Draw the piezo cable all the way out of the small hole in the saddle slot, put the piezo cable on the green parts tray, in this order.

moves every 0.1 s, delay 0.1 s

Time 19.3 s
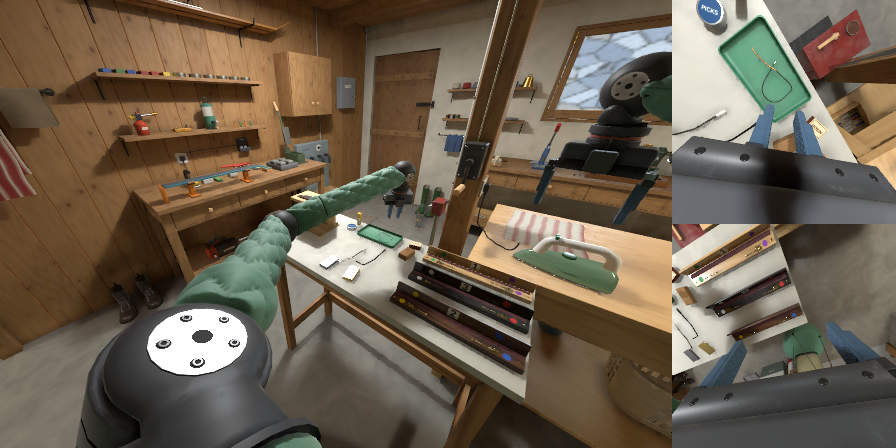C528 R623551354500600500563500422110e658514233 L565613473499597523600500505028e455589406

hold
hold
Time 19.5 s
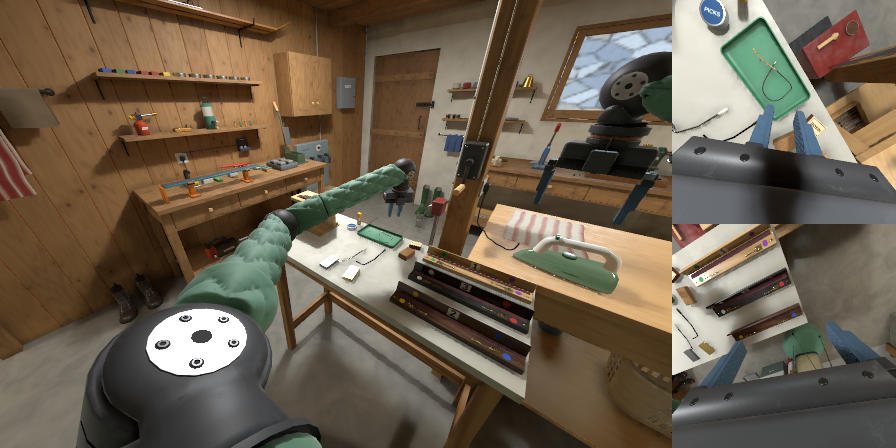C528 R623551354500600500563500422110e658514233 L565612473499597522600500505028e455589406

hold
hold
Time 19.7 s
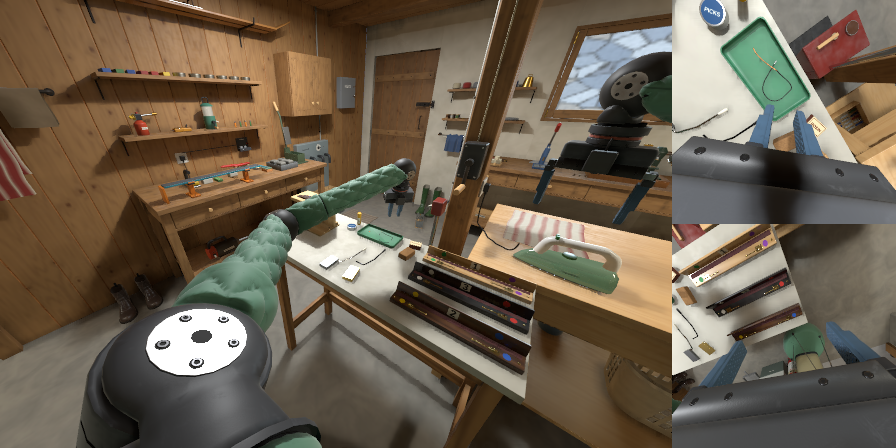C529 R623551354500600500563500422110e658514233 L565612473499597522600500505028e455589406

hold
hold
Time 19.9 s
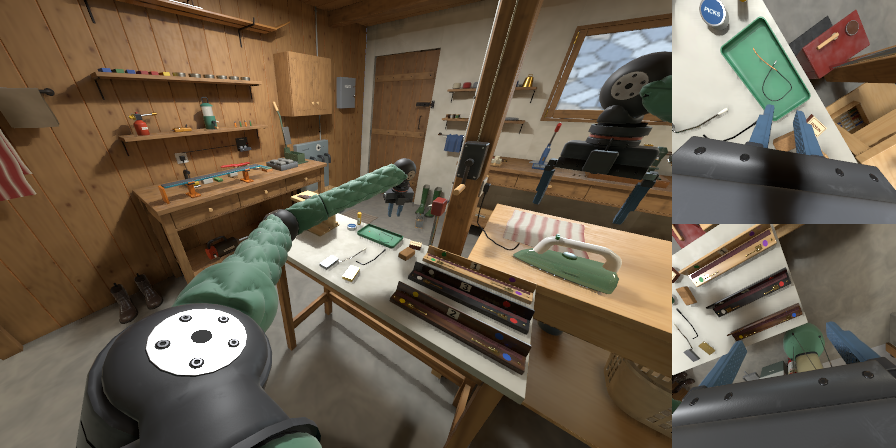C529 R623551354500600500563500422110e658514233 L565612473499597522600500505028e455589406

hold
hold
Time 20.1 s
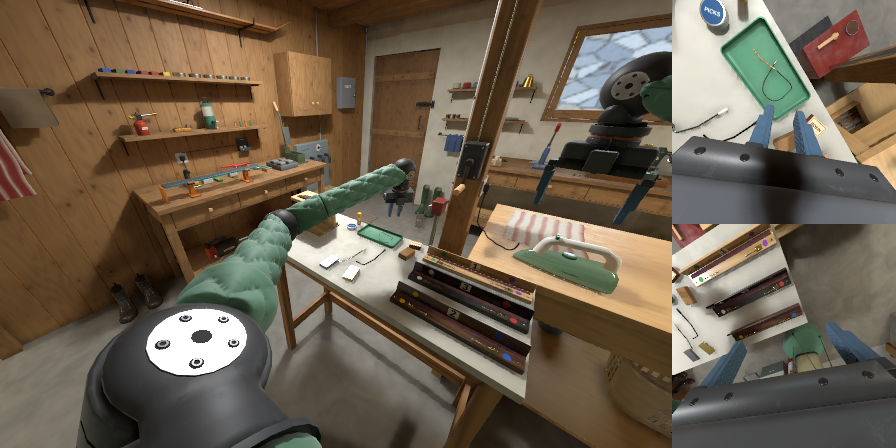C529 R623551354500600500563500422110e658514233 L565612473499597522600500505028e455589406

hold
hold
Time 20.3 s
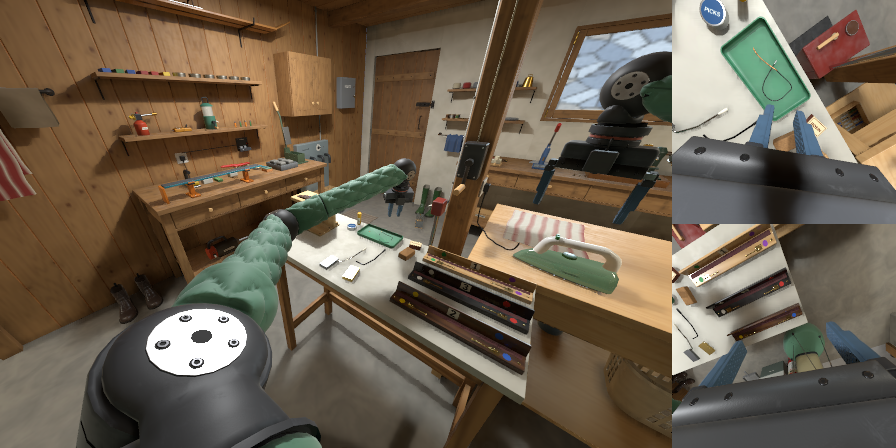C529 R623551354500600500563500422110e658514233 L565612473499597522600500505028e455589406

done
